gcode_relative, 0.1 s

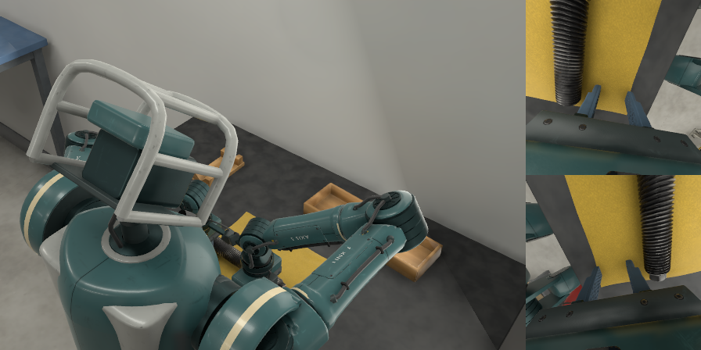R 294 -12 15, -1 1 -100, 100 -3 -1, 44. L 300 165 15, -1 1 -100, -100 4 1, 44. Base. Camera -323 -525 1050, 60 48 -64, 63 -78 1

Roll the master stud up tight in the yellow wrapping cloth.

T1 G91 G1 X0.4 Y0.1 Z-1.9
